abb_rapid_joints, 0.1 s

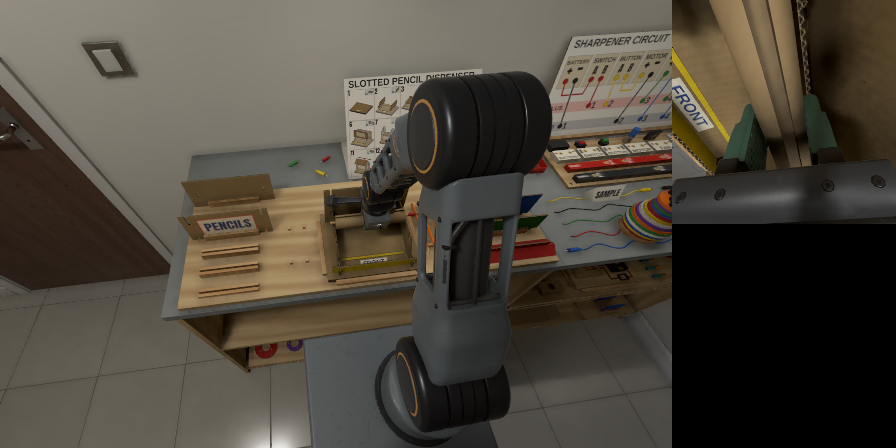R joints -1 25 127 -2 13 -87, 464 3 107, 27 -1 -96, 96 -1 27, 34. Torso joints 586. Base. Head -8 55. Camera 11 156 753, 57 -8 -82, -14 -99 0
MoveAbsJ [-0.6,24.8,127.1,-2.1,12.8,-86.9], vmax, fine, tool0;
g_MoveTo 34.3;
Set_torso [585.5];
Set_base [0.0,0.0,0.0];
Set_head [-8.1,54.9];

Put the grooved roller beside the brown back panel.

MoveAbsJ [-0.7,25.6,127.1,-2.3,11.9,-86.6], vmax, fine, tool0;
g_MoveTo 0.0;
Set_base [0.2,0.0,0.0];
